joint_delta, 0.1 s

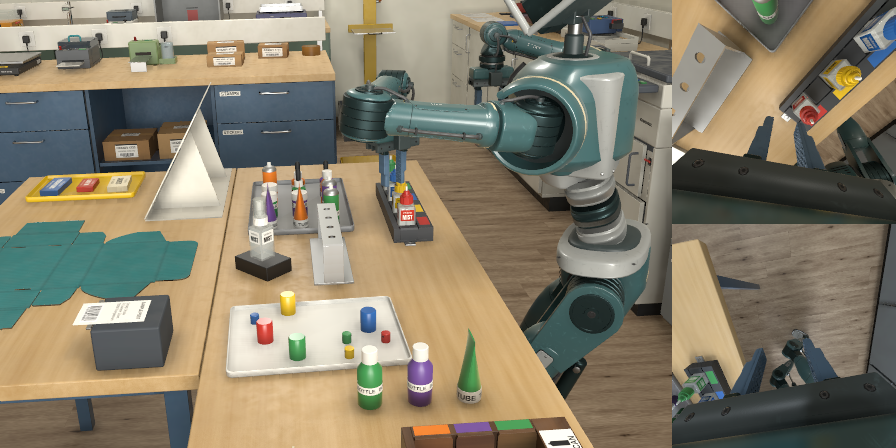R joints 131 95 -112 122 -82 108 -96, 308 -418 190, 0 0 -100, -82 -58 0, 52. L joints 100 39 -94 119 -82 88 -131, 372 115 146, 0 -1 -100, -52 -85 0, 30. Torso joints 390. Base. Camera -236 1572 650, 43 -83 -36, -89 -45 -2

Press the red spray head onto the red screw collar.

L493634492566486509513500 B500500500
